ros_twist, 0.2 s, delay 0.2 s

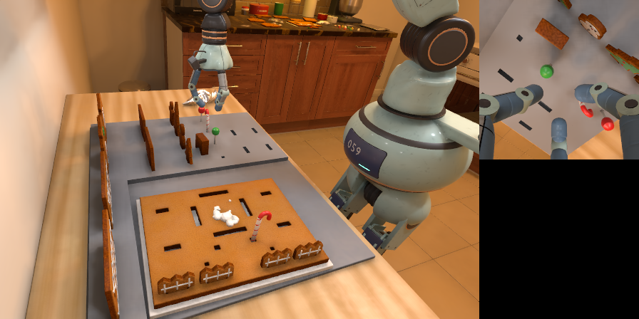R 467 -192 131, 0 9 -100, 21 -97 -9, 39, tips 0 -28 147, 24 13 146, -24 14 146. Base. Camera 706 514 447, -36 -75 -55, -92 37 10

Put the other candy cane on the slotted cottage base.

twist: {linear: {x: -0.006, y: -0.045, z: -0.034}, angular: {x: 0.02, y: 0.00, z: 0.00}}
gripper: {position: 0.040}
thumb: {thumb_x: 0.000, thumb_y: 0.000, thumb_z: 0.000}
index: {index_x: 0.000, index_y: 0.000, index_z: 0.000}
middle: {middle_x: 0.000, middle_y: 0.000, middle_z: 0.000}
cmd_vel: {linear: {x: 0.000, y: 0.000}, angular: {z: 0.00}}
